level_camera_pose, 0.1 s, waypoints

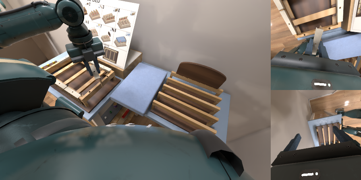R 490 116 233, 0 100 0, -52 0 -86, 110. L -170 298 336, 0 100 -1, 87 1 49, 20. Base. Head 31 52. Camera 465, 0 78 62, 100 0 0
R623529308500600500448500414110 L458575334500600499587501549020 B500500500 E500500

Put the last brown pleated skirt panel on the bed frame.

R623529308501600501448501414110 L440575342500600499547501588000 E499499
